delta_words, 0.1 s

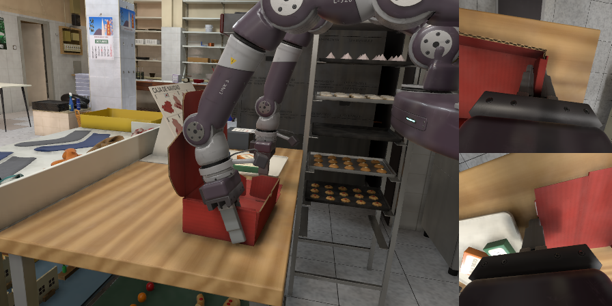R 120 335 1015, 0 100 1, -30 1 -95, 0. L 34 328 629, 36 93 -13, -31 -2 -95, 13. Base. Camera 347, 1 25 97, 100 -4 0

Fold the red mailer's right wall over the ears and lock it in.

R left 1 up 8 near 3 tipaway 0 L right 4 down 8 near 1 tipnear 2 tipright 3 close 9 B500500500
